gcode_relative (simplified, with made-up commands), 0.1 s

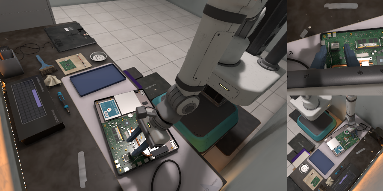R 581 87 95, 56 -11 -82, -20 -98 0, 37. Camera 729 251 577, -47 -49 -73, -80 59 11

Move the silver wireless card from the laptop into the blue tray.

G91 G1 X5.3 Y-0.5 Z-9.0
